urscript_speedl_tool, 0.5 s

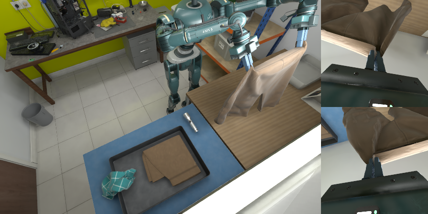R 376 485 511, 44 78 -45, 83 -16 53, 3. L 661 476 652, 6 77 -64, 94 18 30, 4. Base. Camera 1021, -4 84 54, 100 4 0

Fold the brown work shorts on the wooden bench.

speedl(in_tool([-0.125, 0.058, 0.187, -0.08, -0.54, -0.18]), a=5) # right
rq_move(255) # right
speedl(in_tool([-0.125, 0.128, 0.148, -0.08, -0.57, 0.11]), a=5) # left
rq_move(255) # left
set_base([0.000, 0.000, 0.000])
